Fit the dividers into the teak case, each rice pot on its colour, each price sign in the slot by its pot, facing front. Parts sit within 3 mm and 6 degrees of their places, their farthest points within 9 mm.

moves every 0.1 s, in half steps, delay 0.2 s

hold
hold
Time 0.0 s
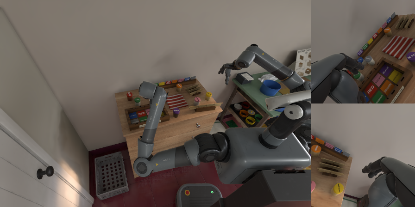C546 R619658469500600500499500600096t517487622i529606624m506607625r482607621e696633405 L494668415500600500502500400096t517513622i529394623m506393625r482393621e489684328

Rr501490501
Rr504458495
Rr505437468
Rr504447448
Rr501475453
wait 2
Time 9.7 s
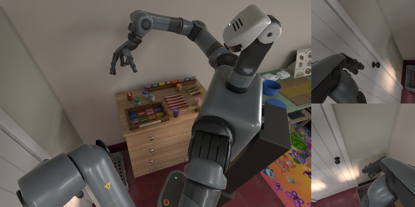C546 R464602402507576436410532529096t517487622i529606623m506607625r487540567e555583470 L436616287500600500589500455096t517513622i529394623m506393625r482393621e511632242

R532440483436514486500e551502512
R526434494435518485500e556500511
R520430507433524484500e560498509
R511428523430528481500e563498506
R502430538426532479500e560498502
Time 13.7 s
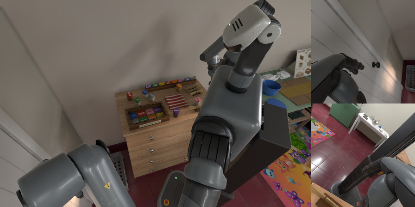C546 R606677461502600497525497403096t517487622i529606623m506607625r487540567e617554448 L436616287500600500589500455096t517513622i529394623m506393625r482393621e511632242

R501498498
hold
R500500500
hold
Rt500503501i500498501m500497500
R497506500t500508502i499492501m500492500
R494516501t500512502i499489501m500488500
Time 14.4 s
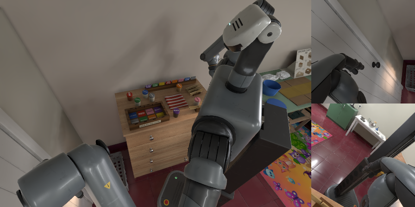C546 R606676460501600494525494403096t517487622i529606623m506607625r487540567e617554448 L436616287500600500589500455096t517513622i529394623m506393625r482393621e511632242

R492534501t500510501i499488500m500488500
R489552505t500511500i499489500m500488500
R485572507500498500500t500510500i499488500m500488500
R481584506t500510500i499488500m500488500
R482586504t500511500i499488500m500488500
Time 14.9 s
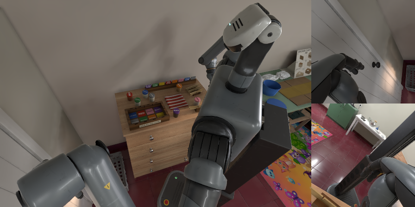C546 R604685460501600493525493403071t517502624i527589625m506590625r487540567e616559453 L436616287500600500589500455096t517513622i529394623m506393625r482393621e511632242

R485578504t500510500i499488500m500488500
R486564502t500509500i499488500m500488500
R490548500t500509500i500495500m500495500
R494532501t500510500i500495500m500495500
R497520500t500503499i500497499m500497499
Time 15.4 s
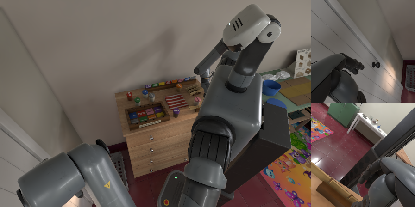C546 R600705461501600493525493404038t517517624i526571625m506572625r487540567e614577465 L436616287500600500589500455096t517513622i529394623m506393625r482393621e511632242

R500510500t501514496i499490498m500489497r500501498
Rt500503500i500499500m500498500r500501500
Rt500511498i500496499m500497499r500500499
Rt499496502i500504501m500504502r500500501
R501500498t499497501
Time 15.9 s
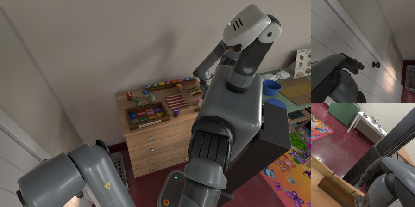C546 R599709462501600494525493404019t518529623i525564624m506565623r487541566e614582467 L436616287500600500589500455096t517513622i529394623m506393625r482393621e511632242

R509508494r500500501
R516518492m500501500
R512526494
R504530498
R500524500
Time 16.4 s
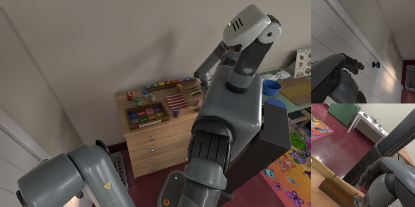C546 R601712460501600494525493404024t516527624i525567625m506568625r487541567e614583467 L436616287500600500589500455096t517513622i529394623m506393625r482393621e511632242

R498516499
R500508500
hold
hold
R500502500t500504500i500498500m500497500
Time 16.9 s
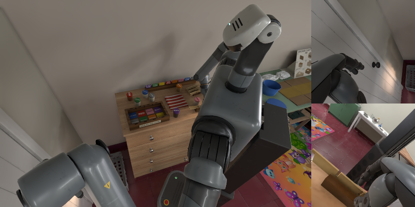C546 R602717460501600494526493404025t516527624i525567625m506568625r487541567e613588468 L436616287500600500589500455096t517513622i529394623m506393625r482393621e511632242

Rt500506500i500495500m500495500
R500502500m500495500
Rt500505500i500495500m500495500
Rt500505500i500495500m500495500
R500500500t500505500i500495500m500495500
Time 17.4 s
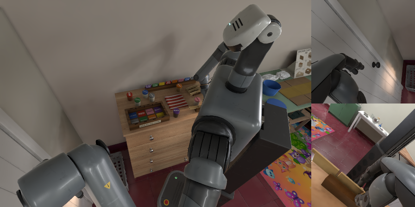C546 R602717460501600494526493404015t517532624i525563625m506563625r487541567e613588468 L436616287500600500589500455096t517513622i529394623m506393625r482393621e511632242

Rt500505500i500495500m500495500
Rt500505500i500495500m500495500
Rt500505500i500495500m500495500
Rt500501500i500499500m500497500
Rt501509497i500495498m500497498r500500499
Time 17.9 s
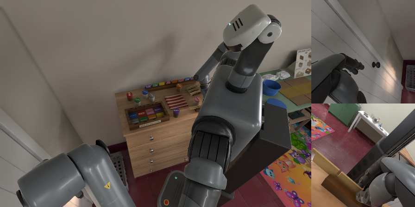C546 R602717460501600494526494404002t516538624i524556625m506556625r487541567e613588468 L436616287500600500589500455096t517513622i529394623m506393625r482393621e511632242

Rt503518492i499492496m500493495r500500497
Rt503524489i499488495m500491494
Rr500500497
Rt504522491i499488495m500490495r500496499
Rr500496499
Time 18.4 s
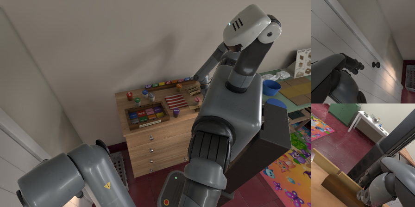C546 R602717460501600494526494404000t516541623i524555625m506554624r487541564e613588468 L436616287500600500589500455096t517513622i529394623m506393625r482393621e511632242

hold
Rr500497501
hold
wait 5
R500490500
R500480500
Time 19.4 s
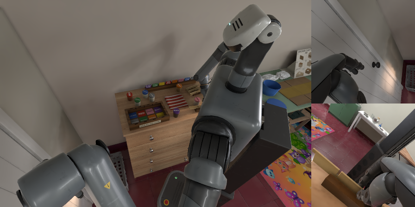C546 R602717460501600494526494404000t517541623i524555624m506554624r487535564e613588468 L436616287500600500589500455096t517513622i529394623m506393625r482393621e511632242

R496464499
R490452497
R467448494
R442454488
R417468485500500500500
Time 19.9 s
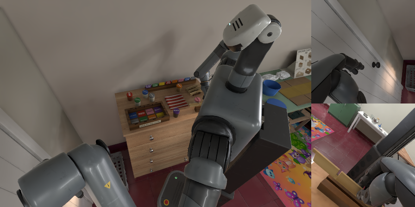C546 R600709460501600494525494403000t517541623i524555624m506554624r487535564e614582467 L436616287500600500589500455096t517513622i529394623m506393625r482393621e511632242

R403484484
R394494483
R392498482500502500500
R392500482
R395498481
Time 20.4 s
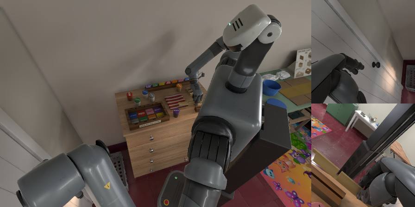C546 R576703456501600494525494403000t517541623i524555624m506554624r487535564e612582468 L436616287500600500589500455096t517513622i529394623m506393625r482393621e511632242

R395498481
R394500480
R395500481500502500500
R394498483
R394498483e436552510
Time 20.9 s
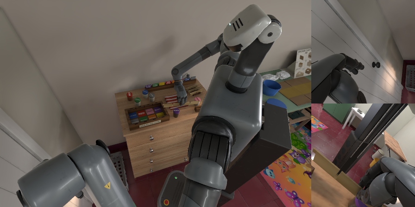C546 R547703450502600494524494403000t517541623i524555624m506554624r487535564e604597473 L436616287500600500589500455096t517513622i529394623m506393625r482393621e511632242

R394498480e431546507
R394498480502502501500
R394500480
R395500481
R395498481499502502500
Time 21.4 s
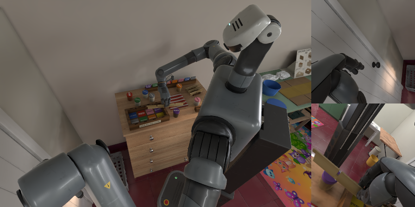C546 R518702446502600494523494403000t517541623i524555624m506554624r487535564e586611475 L436616287500600500589500455096t517513622i529394623m506393625r482393621e511632242

R401500483
R410506485e420524477
R429514486
R448518490
R474520496
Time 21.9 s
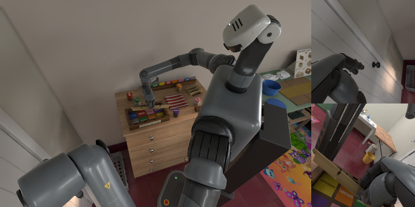C546 R492703441502600494522493403000t517541623i524555624m506554624r487535564e564622470 L436616287500600500589500455096t517513622i529394623m506393625r482393621e511632242

R491518499
hold
hold
R502500501
hold
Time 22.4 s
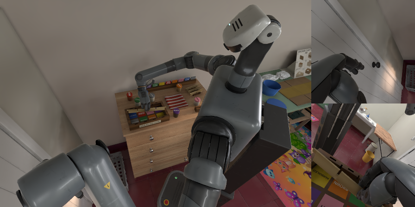C546 R487707440501600494522494403000t517541623i524555624m506554624r487535564e557625467 L436616287500600500589500455096t517513622i529394623m506393625r482393621e511632242

hold
R499506502
R499514502498502499500
R500518500
R500518500
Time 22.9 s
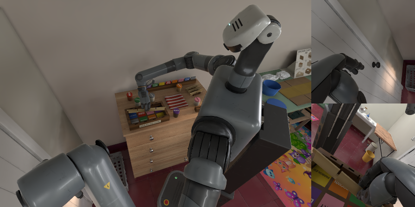C546 R487708440501600494522494403000t517541623i524555624m506554624r487535564e557626467 L436616287500600500589500455096t517513622i529394623m506393625r482393621e511632242

R498520499
R498520499501498498500
R500516500501494498500
R500512500500492500500
R500510500500486500500
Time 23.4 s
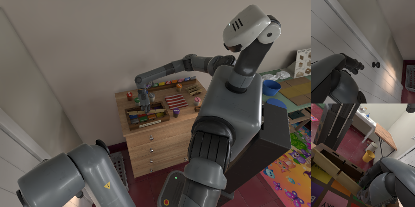C546 R487714440503600493522493403000t517541623i524555624m506554624r487535564e555629464 L436616287500600500589500455096t517513622i529394623m506393625r482393621e511632242

R499508502500482500500
R500506500500482500500
R500504500500484500500
R500504500500488500500
hold
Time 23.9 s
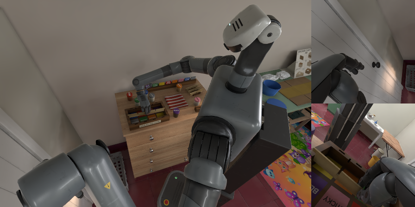C546 R487716440503600493534493406000t517541623i524555624m506554624r487535564e551630462 L436616287500600500589500455096t517513622i529394623m506393625r482393621e511632242

R500504500500498500500
hold
hold
hold
R501502498502498501500
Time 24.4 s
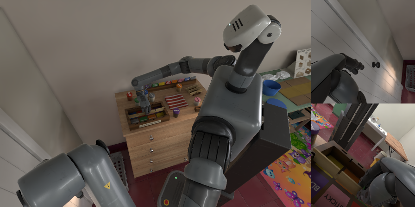C546 R487716440504600494539493408000t517541623i524555624m506554624r487535564e549630461 L436616287500600500589500455096t517513622i529394623m506393625r482393621e511632242

R502504497
R501506498502498501500
R501510498
R501510498
R500510500
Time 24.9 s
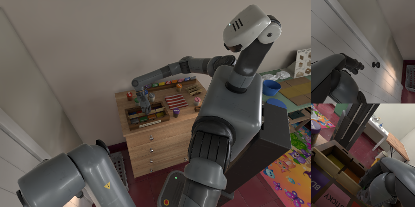C546 R487717440503600495541494409000t517540623i524555624m506554624r487535564e549631461 L436616287500600500589500455096t517513622i529394623m506393625r482393621e511632242

R500510500
R500512500
R500512500
R500512500
R500510500
